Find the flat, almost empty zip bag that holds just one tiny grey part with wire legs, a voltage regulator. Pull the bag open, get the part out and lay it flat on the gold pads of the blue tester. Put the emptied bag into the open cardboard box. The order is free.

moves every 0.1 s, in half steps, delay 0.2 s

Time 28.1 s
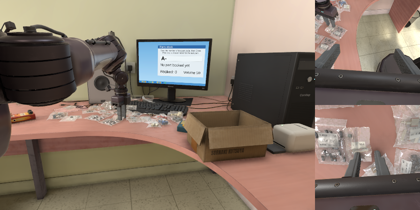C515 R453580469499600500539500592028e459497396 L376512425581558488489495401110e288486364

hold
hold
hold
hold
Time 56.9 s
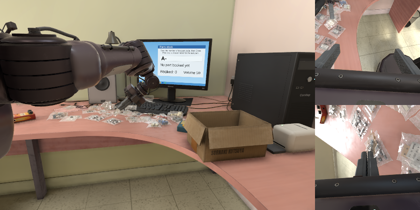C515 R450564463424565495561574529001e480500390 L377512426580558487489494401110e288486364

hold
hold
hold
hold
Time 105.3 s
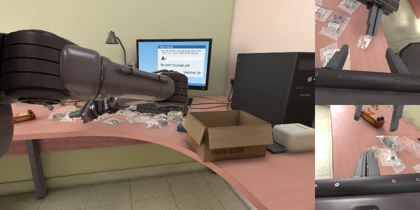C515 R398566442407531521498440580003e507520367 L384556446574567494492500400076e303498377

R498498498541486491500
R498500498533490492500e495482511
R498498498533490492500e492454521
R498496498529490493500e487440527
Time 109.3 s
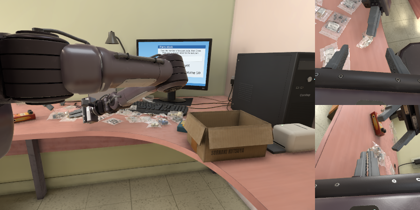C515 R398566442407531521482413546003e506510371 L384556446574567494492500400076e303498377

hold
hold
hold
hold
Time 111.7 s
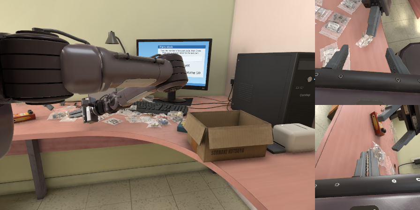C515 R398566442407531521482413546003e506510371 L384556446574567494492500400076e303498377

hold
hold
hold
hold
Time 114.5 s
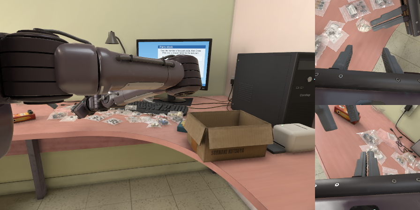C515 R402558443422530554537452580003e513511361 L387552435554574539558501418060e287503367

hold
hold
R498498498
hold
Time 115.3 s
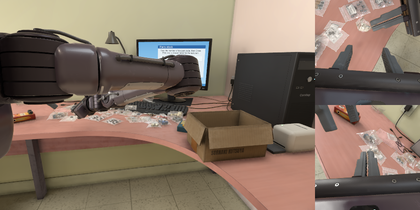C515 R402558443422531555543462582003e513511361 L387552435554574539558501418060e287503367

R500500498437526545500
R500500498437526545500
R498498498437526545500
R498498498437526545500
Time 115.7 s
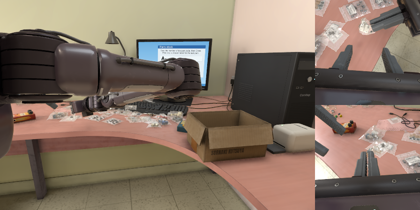C515 R402558443422531555562520576003e514513360 L387552435554574539558501418060e287503367

R498498498437526545500e498502504
R500498498439524545500
R498496498439524545500
R500500498437526545500
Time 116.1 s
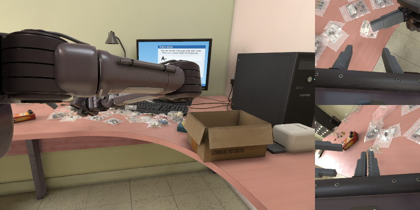C515 R402558443422531554555576535003e514514360 L387552435554574539558501418060e287503367

R500500498437526545500
R498498498437526545500
R498498498437526545500
R498498498437526545500
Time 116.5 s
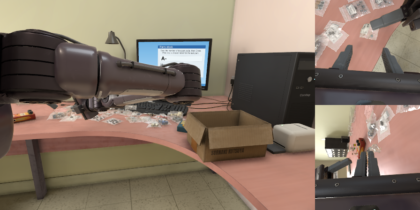C515 R402558443422531555526595483003e514516359 L387552435554574539558501418060e287503367

R500498498437524545500e498500504
R498500498437524545500
R498498498437526545500
R500498498437526545500
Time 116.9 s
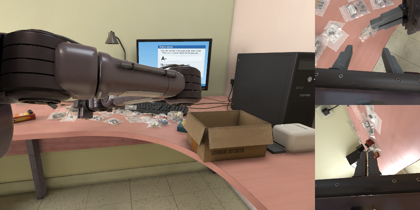C515 R402558443422531554492581442003e514517359 L387552435554574539558501418060e287503367

R500498498437526545500
R500500498437526545500
R498498498441522542500
R498498498465514526500
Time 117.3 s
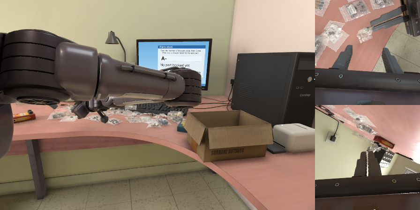C515 R402558443422531554456536417003e514519358 L387552435554574539558501418060e287503367

hold
hold
R498498498500500500500
hold
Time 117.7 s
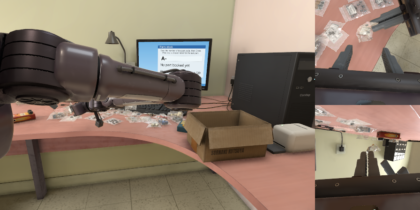C515 R402558443422531554448517416003e514520358 L387552435554574539558501418060e287503367

hold
R500498498
hold
hold
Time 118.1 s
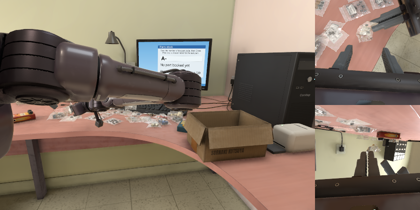C515 R402558443422531554448517416003e514520358 L387552435554574539558501418060e287503367

hold
hold
hold
hold
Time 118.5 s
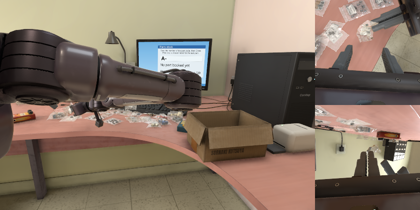C515 R402558443422531554448517416003e514520358 L387552435554574539558501418060e287503367

hold
hold
hold
hold
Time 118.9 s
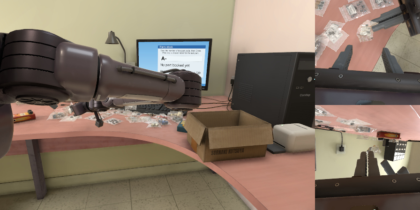C515 R402558443422531554448517416003e514520358 L387552435554574539558501418060e287503367

hold
hold
hold
hold
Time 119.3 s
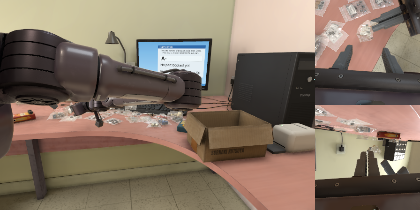C515 R402558443422531554448517416003e514520358 L387552435554574539558501418060e287503367

hold
hold
hold
hold
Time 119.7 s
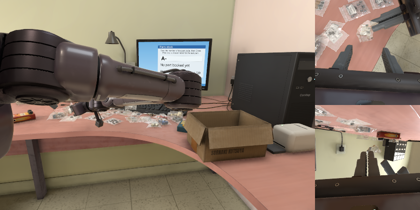C515 R402558443422531554448517416003e514520358 L387552435554574539558501418060e287503367

hold
hold
hold
hold
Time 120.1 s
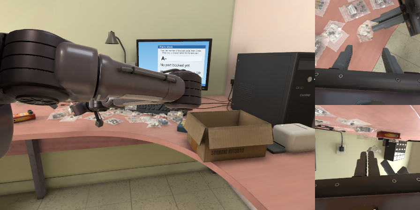C515 R402558443422531554448517416003e514520358 L387552435554574539558501418060e287503367

hold
hold
hold
hold
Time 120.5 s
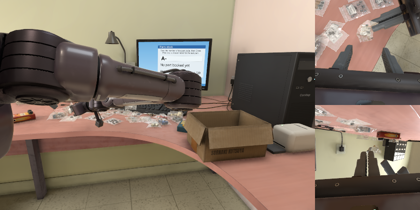C515 R402558443422531554448517416003e514520358 L387552435554574539558501418060e287503367

hold
hold
hold
hold
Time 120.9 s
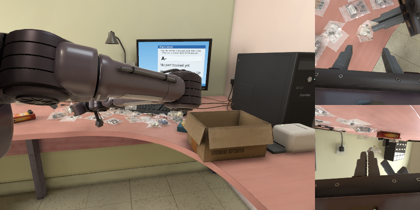C515 R402558443422531554448517416003e514520358 L387552435554574539558501418060e287503367

hold
hold
hold
hold
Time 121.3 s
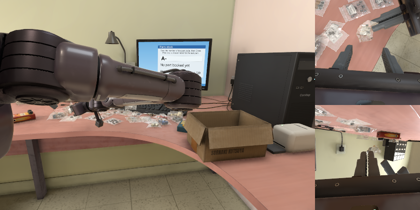C515 R402558443422531554448517416003e514520358 L387552435554574539558501418060e287503367

hold
hold
hold
hold
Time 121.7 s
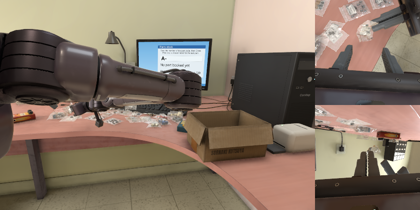C515 R402558443422531554448517416003e514520358 L387552435554574539558501418060e287503367

hold
hold
hold
hold
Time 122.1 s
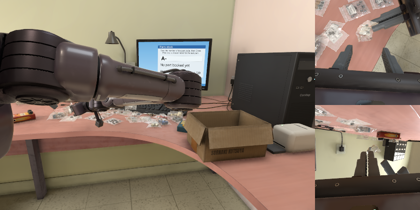C515 R402558443422531554448517416003e514520358 L387552435554574539558501418060e287503367

hold
hold
hold
hold
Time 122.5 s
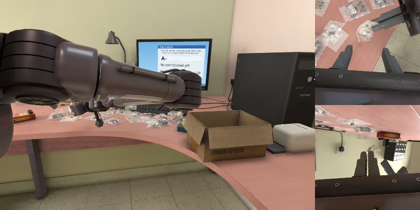C515 R402558443422531554448517416003e514520358 L387552435554574539558501418060e287503367

hold
hold
hold
hold
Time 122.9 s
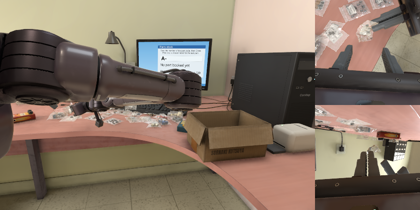C515 R402558443422531554448517416003e514520358 L387552435554574539558501418060e287503367

hold
hold
hold
hold
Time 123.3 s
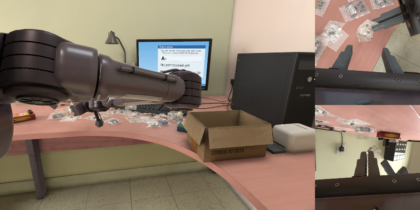C515 R402558443422531554448517416003e514520358 L387552435554574539558501418060e287503367

hold
hold
hold
hold
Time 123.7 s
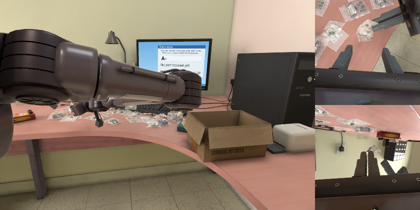C515 R402558443422531554448517416003e514520358 L387552435554574539558501418060e287503367

hold
hold
hold
hold
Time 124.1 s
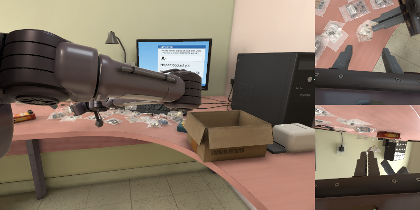C515 R402558443422531554448517416003e514520358 L387552435554574539558501418060e287503367

hold
hold
hold
L500500498509510507460
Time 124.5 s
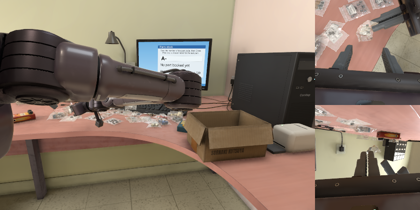C515 R402558443422531554448517416003e514520358 L387552435554574539558501418060e287503367

L502502498518518516460
L504504496524520521460
L502504496524522521500
L502502498524522519500
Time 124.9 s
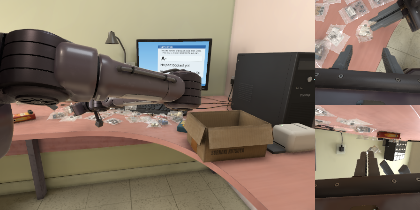C515 R402558443422531554448517416003e514520358 L388553435551575542547516413060e288501368

L502504498522522519463
L504502496522522521500e508482505
L504502498524520521500
L502502498524520519500
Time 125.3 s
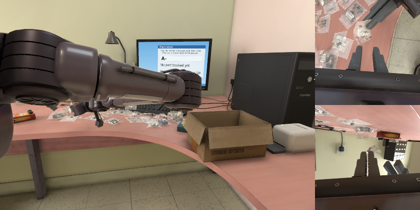C515 R402558443422531554448517416003e514520358 L389554435547575546528537412020e290498368

L502502496522522519500
L502502496522522519500
L504502498524522519500
L504504498524522521500
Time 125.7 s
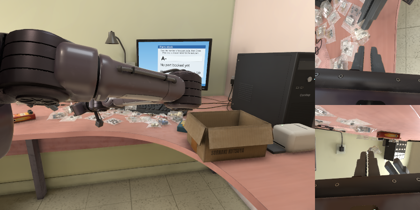C515 R402558443422531554448517416003e514520358 L390554435544573552507555417013e291496369

L506504501522522521500
L506508505522520519500
L507512509524520519500
L511516513522522519500
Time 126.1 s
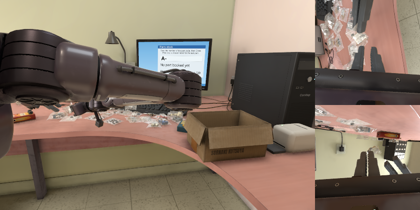C515 R402558443422531554448517416003e514520358 L391556436542569559481570431013e292495370

L510516515520520518500
L505510509513512511500
hold
hold
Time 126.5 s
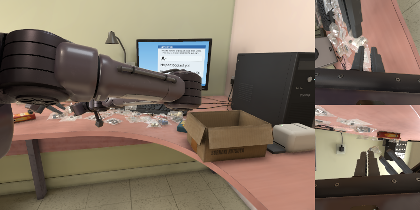C515 R402558443422531554448517416003e514520358 L393559439541567562465574443013e294496372

L498498498
hold
hold
hold
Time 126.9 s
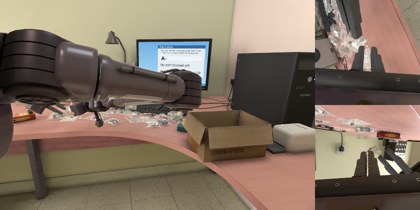C515 R402558443422531554448517416003e514520358 L393559439541567562465574443013e294496372

hold
hold
hold
hold
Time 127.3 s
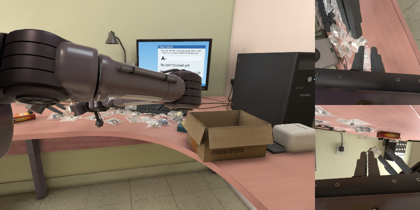C515 R402558443422531554448517416003e514520358 L393559439541567562465574443013e294496372

hold
hold
hold
hold
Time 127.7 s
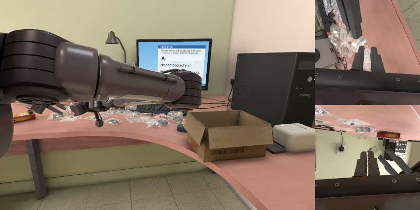C515 R402558443422531554448517416003e514520358 L393559438541567562465574443013e294496372

hold
hold
hold
hold
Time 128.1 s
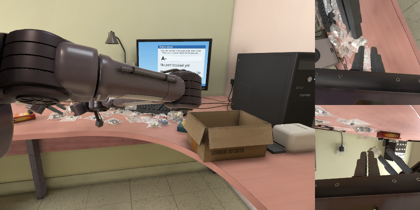C515 R402558443422531554448517416003e514520358 L393559439541567562465574443013e294496372

hold
hold
hold
hold
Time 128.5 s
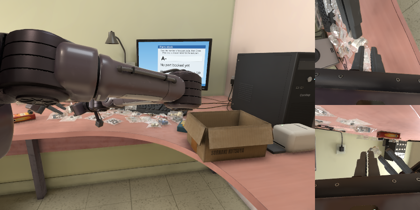C515 R402558443422531554448517416003e514520358 L393559439541567562465574443013e294496372

hold
hold
hold
hold
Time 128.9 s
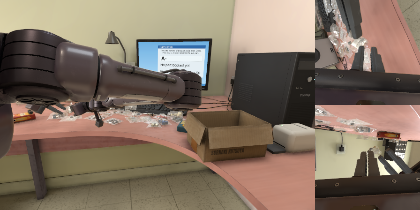C515 R402558443422531554448517416003e514520358 L393559439541567562465574443013e294496372

hold
hold
hold
hold
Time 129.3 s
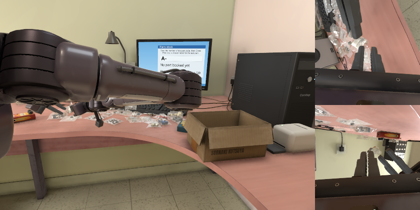C515 R402558443422531554448517416003e514520358 L393559439541567562465574443013e294496372

hold
hold
hold
hold
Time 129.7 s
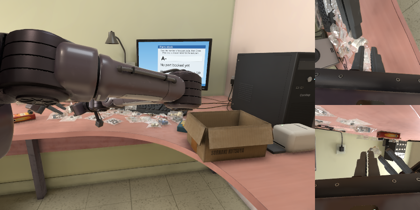C515 R402558443422531554448517416003e514520358 L393559439541567562465574443013e294496372

L502496500
L506494505
L507498507
L505506507
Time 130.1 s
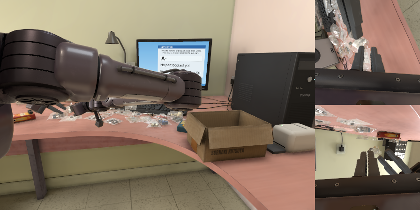C515 R402558443422531554448517416003e514520358 L394559439541567562465574443013e295496372

L505512507
L505512507
L502508502
hold
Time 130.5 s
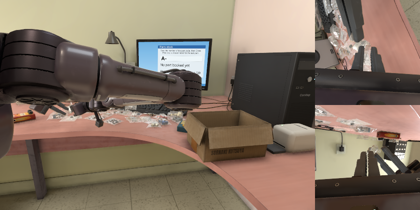C515 R402558443422531554448517416003e514520358 L396561441541567562465574443013e297497374

L498498498
L498498498502500500497
L498498498502500500509
hold
